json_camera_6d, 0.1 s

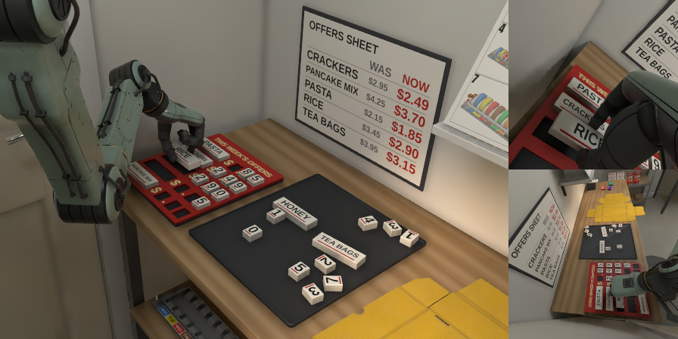R -177 -44 1411, 0 84 54, 79 -33 52, 17, tips 19 31 149, 21 80 150, 8 52 83, -13 49 74. Camera 775, 2 -85 -53
{"arm": {"position": [-0.177, -0.044, 1.411], "rotation": [-0.612, -0.428, 0.665, 0.791, -0.330, 0.515], "gripper": 0.017, "thumb": [0.019, 0.031, 0.149], "index": [0.021, 0.080, 0.150], "middle": [0.008, 0.052, 0.083], "ring": [-0.013, 0.049, 0.074]}}

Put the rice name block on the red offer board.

{"arm": {"position": [-0.189, -0.044, 1.420], "rotation": [-0.616, -0.431, 0.659, 0.788, -0.329, 0.521], "gripper": 0.002, "thumb": [0.020, 0.034, 0.148], "index": [0.021, 0.077, 0.149], "middle": [0.008, 0.052, 0.084], "ring": [-0.013, 0.049, 0.075]}}
